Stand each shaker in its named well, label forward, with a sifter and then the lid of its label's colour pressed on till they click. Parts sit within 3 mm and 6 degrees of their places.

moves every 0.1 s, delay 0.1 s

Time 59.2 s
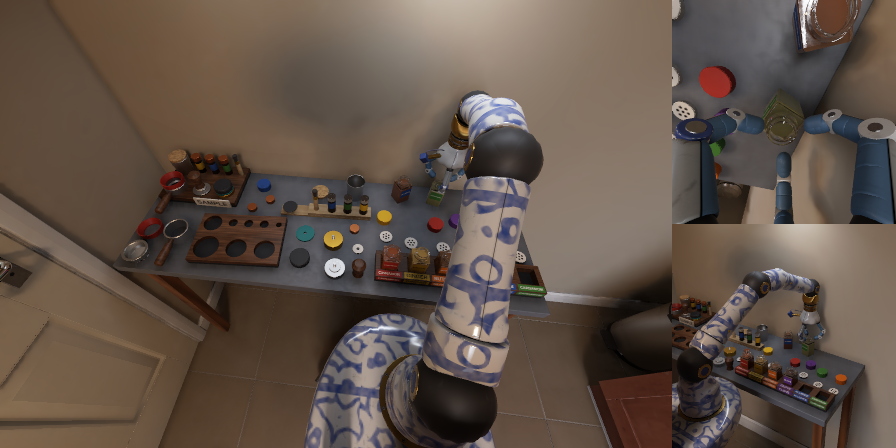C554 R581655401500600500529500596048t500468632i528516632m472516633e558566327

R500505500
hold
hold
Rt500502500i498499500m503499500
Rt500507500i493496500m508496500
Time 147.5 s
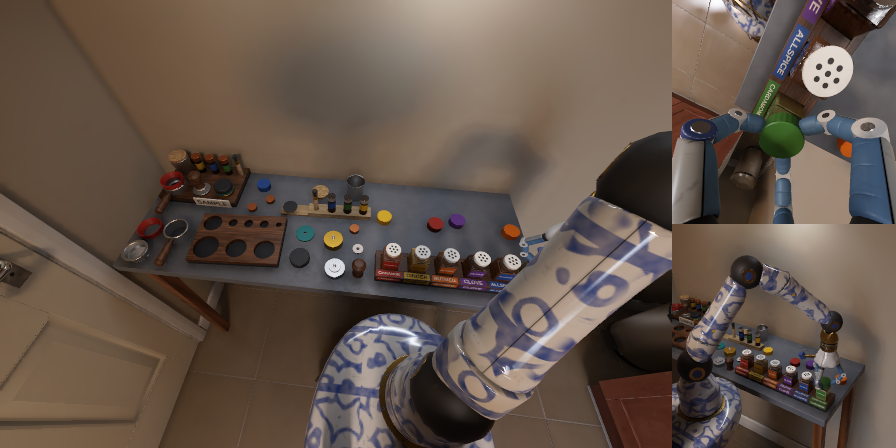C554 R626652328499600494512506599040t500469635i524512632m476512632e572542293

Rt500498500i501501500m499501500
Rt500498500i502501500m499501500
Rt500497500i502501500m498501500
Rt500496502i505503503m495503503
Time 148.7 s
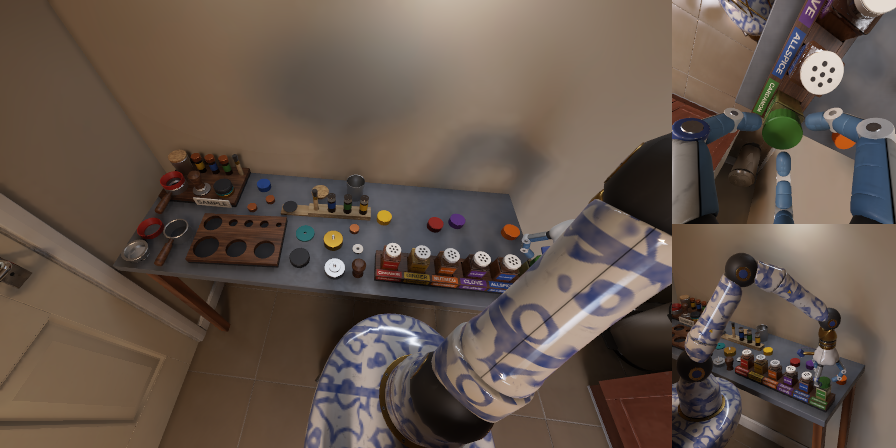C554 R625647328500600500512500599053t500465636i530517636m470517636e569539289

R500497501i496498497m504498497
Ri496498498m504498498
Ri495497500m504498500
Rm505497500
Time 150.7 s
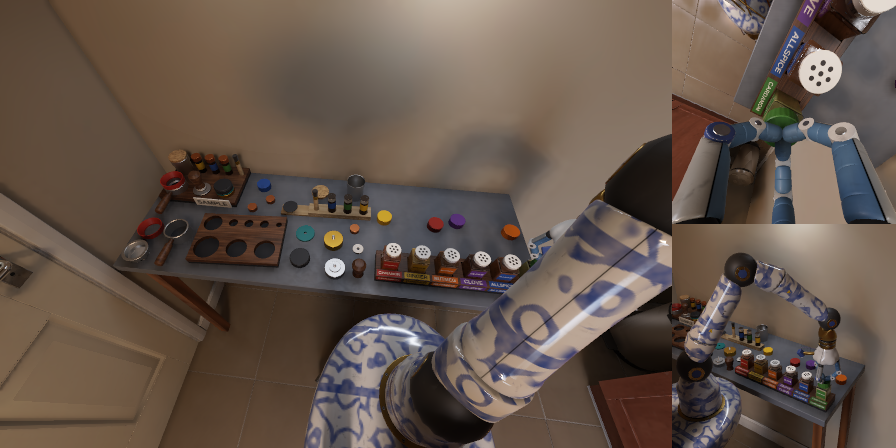C554 R626648329500600500512500599000t500490633i507503633m493502633e570539290

R500516500
R500517500
hold
Rt500504501i500500501
Rm501500501
R501516501m500500501
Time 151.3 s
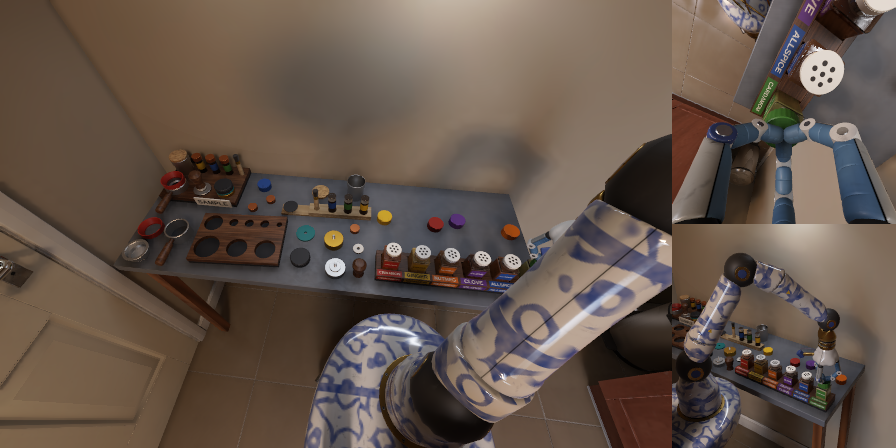C554 R626648329501600501512499599000t500492632i507505632m493504632e571539290

R500512501t500499501i501500501
R500506502t500503498i495496497m505496497
R496496506t500498500i500499499m500499499
R492484511t500486504i512506504m488507504
R484474523t500475505i522512505m478513505
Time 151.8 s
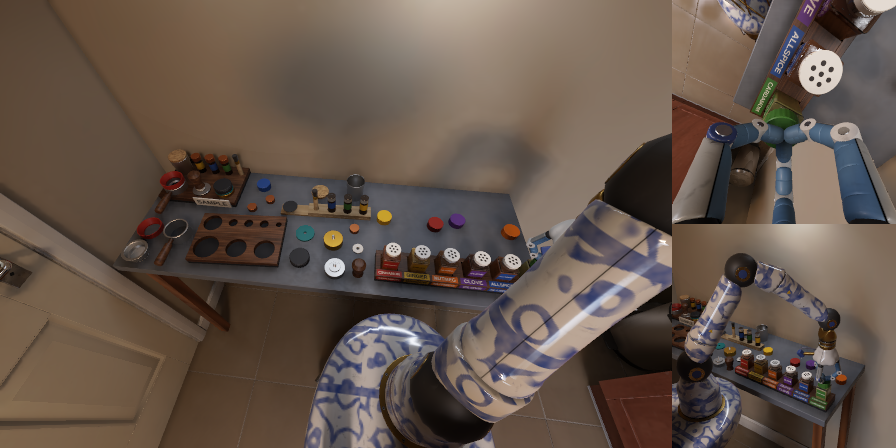C554 R624647330500600500512500599002t500491632i508504631m493504632e568539289

R476471536t500477504i522513505m478513505
R469483547
R466498552
R464517556t500498500
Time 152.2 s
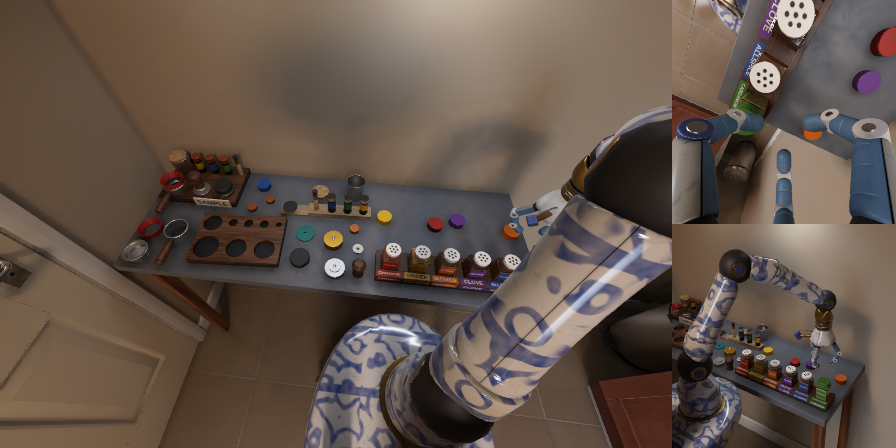C554 R613638347500600500512500599052t500466637i530517637m471517637e563539295

R465534556
R466546553
R470549546
R478541534
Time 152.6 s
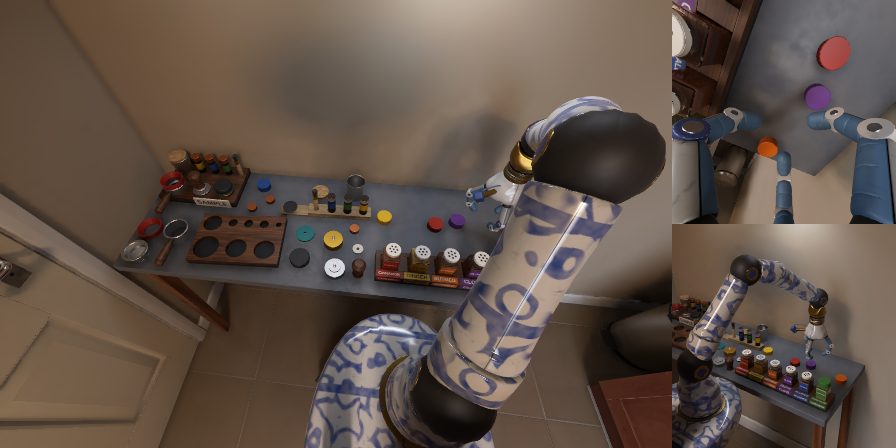C554 R599653369500600499512501599055t500464637i531518637m469518637e563550312

R487528521
R494515510
R498506503
hold
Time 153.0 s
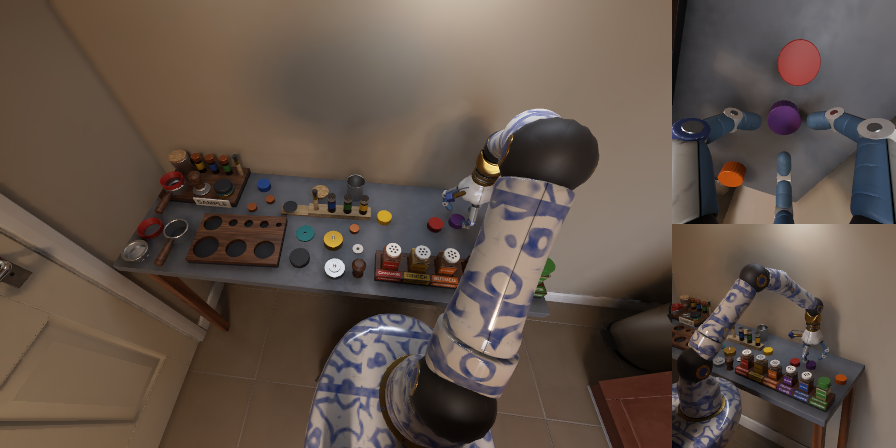C554 R593663377500600499512501599055t500464637i531518637m469518637e562555317

hold
hold
R500504500
R500509500
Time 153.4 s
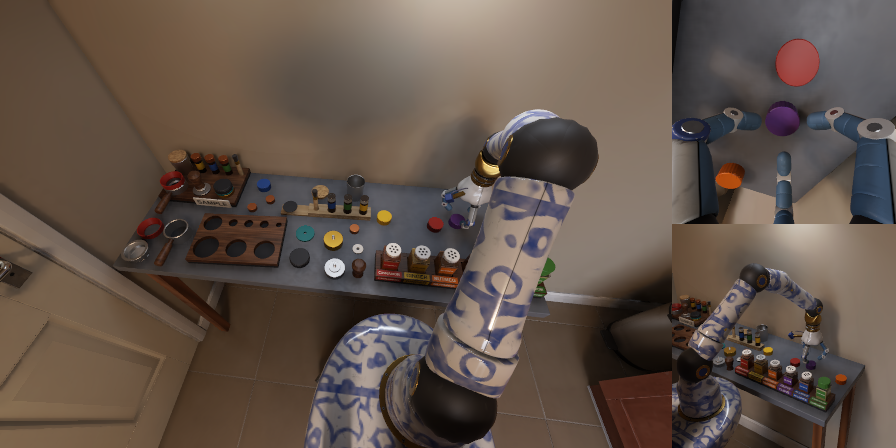C554 R593664378500600500512500599055t500464637i531518637m469518637e563555317

R500516501
R500521501
R500518500
R500512499
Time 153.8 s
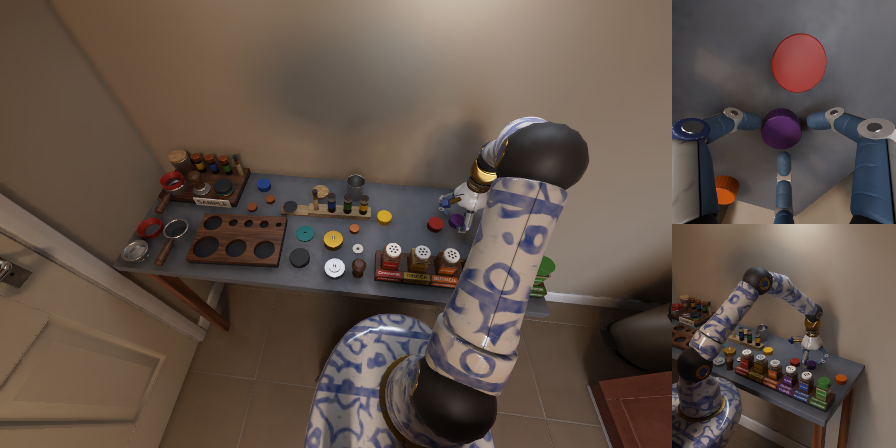C554 R593672378500600500512500599055t500464637i531518637m469518637e564559320

R500506499
hold
hold
Rt500502499i497498497m502499497
Rt500510496i492496496m507496496
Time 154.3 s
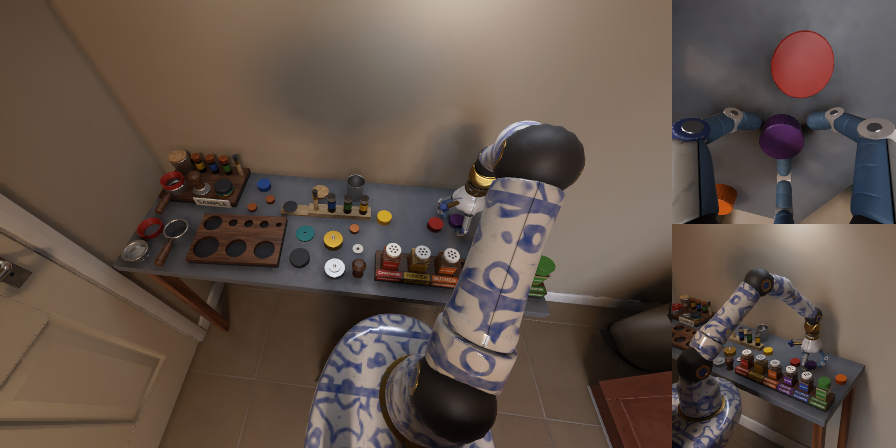C554 R593673378500600500512500599055t500464637i531518637m469518637e564559321

Rt500513496i489494496m510494496
Rt500509498i491495498m509495498
Rt500495502i498499498m502499498
Rt500495501i496497496m505497496
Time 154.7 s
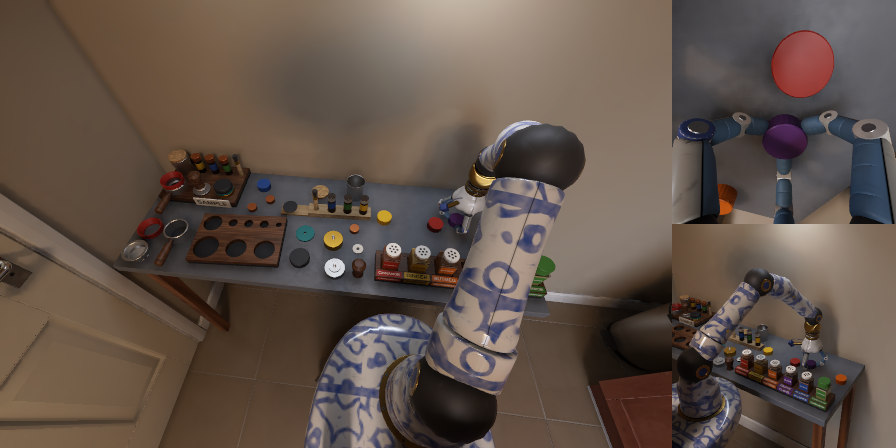C554 R593673378500600500512500599041t500472635i525514634m475514634e564559320

Rt500499499i493496495m507496495
Rt500503499i492496496m509496496
hold
Rm508497497
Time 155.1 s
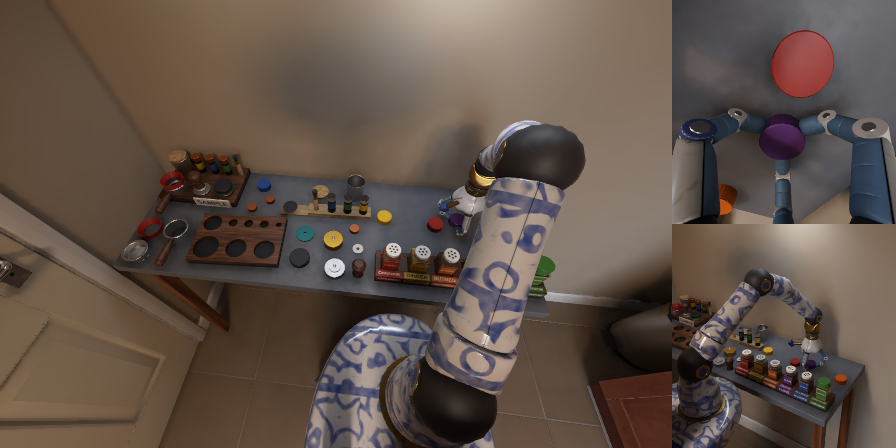C554 R593673378500600500512500599040t500469635i524512632m476512632e564559320

hold
hold
R500492500
R500482500
